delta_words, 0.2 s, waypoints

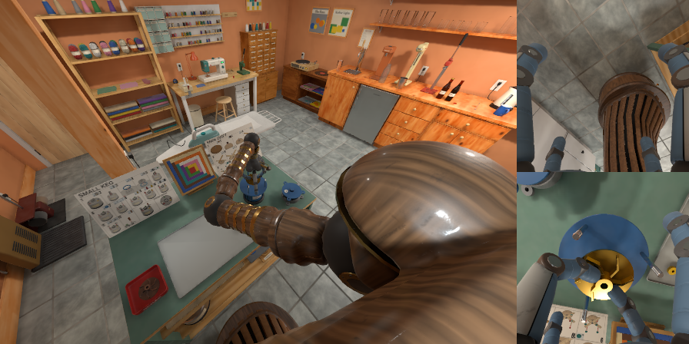R -29 800 723, 1 100 0, -99 1 -16, 22, tips 0 -18 167, 115 0 177, 1 23 167, -116 0 176. L -464 925 -399, 0 100 0, -76 0 65, 195, tips 0 110 179, 110 0 179, 0 -110 179, -110 0 179. Base. Head -36 46. Camera 1791, 0 72 70, 100 0 0

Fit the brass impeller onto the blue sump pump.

R down 12 tipaway 0 close 14t502524478i500500500m490464467r500500500 L right 0
